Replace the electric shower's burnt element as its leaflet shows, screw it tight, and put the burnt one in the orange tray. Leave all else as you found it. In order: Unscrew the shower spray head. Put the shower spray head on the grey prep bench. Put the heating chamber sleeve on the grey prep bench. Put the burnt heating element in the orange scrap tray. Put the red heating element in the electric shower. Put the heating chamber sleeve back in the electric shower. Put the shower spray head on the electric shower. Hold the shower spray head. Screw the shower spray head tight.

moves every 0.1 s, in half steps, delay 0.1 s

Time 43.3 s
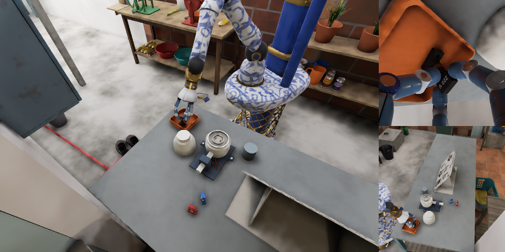C550 R484667406471584454459446427016t500489644i517507646m482507646e533560486

Rt500497500i502501500m498502500
Rt500493501i505503500m496503500
Rt500491502i504504500m496504500
Rt500492502i502503500m499503500
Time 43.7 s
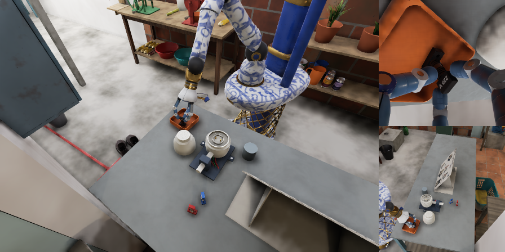C550 R484667406471584454459446427023t500485644i520508646m480509646e533560486

Rt500495501i500502500
R500496500t500497501
R498476500i500501500
R500452498
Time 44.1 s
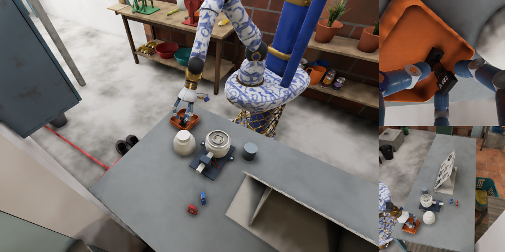C550 R484667406471584454459446427032t500477646i522511646m478512646e533560487

R502434482498498500500t500499500
R504430456498494500500
R507442428498492500500
R509460408496492500500
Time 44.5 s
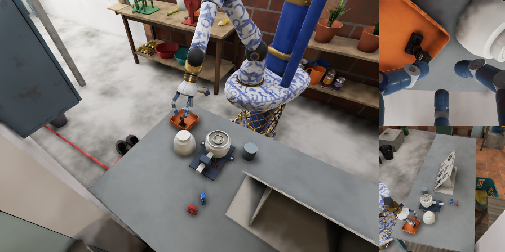C550 R485654401471584453460445426034t500475646i522512646m478512646e534559493

R512474397496492502500
R513482395496492502500
R513488393496490502500
R511494395496492502500
